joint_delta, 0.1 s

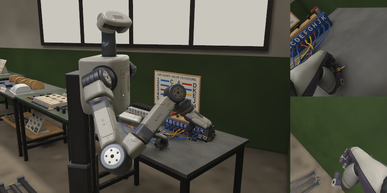R joints 27 38 -14 127 34 -103 32, 499 -257 317, 0 0 -100, 100 0 0, 16, tips 17 25 106, 17 69 108, 6 44 74, -10 41 66, -22 40 60. L joints -42 13 6 118 -15 -50 62, 270 353 -7, 7 -7 -99, -70 -71 0, 1, tips 18 -34 104, 19 -57 105, 6 -43 71, -10 -40 63, -21 -39 57. Torso joints 885. Base. Camera 479 -1259 728, -19 96 -22, 98 20 0

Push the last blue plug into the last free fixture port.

R501499499499499499500501t500499500i499500500m500500500r500500499l500500500 L501501500497500501500499t504474485i505522486m500500497r500500498l501499498 B500500500
